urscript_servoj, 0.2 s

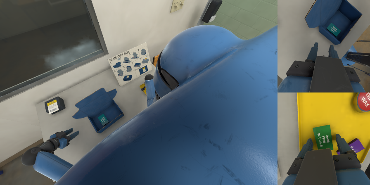R joints 46 2 81 -9 -72 43, 332 -527 25, 2 -24 -97, -100 -6 0, 80. L joints 14 -1 107 37 -100 -75, 459 174 190, 20 -56 -80, -94 -34 1, 39. Torso joints 795. Base. Head -49 62. Camera 72 -49 922, 31 -35 -88, -75 -66 0
servoj([0.8040, 0.0275, 1.4192, -0.1641, -1.2630, 0.7424]) # right
rq_move(37) # right
servoj([0.2468, -0.0207, 1.8762, 0.6492, -1.7409, -1.3117]) # left
rq_move(150) # left
set_torso([0.795])
set_base([0.000, 0.000, 0.0000])
set_head([-0.8549, 1.0830])

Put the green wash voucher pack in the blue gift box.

servoj([0.8071, 0.0361, 1.3848, -0.1650, -1.2358, 0.7441]) # right
servoj([0.2456, -0.0205, 1.8759, 0.6486, -1.7404, -1.3108]) # left
set_head([-0.8520, 1.0827])
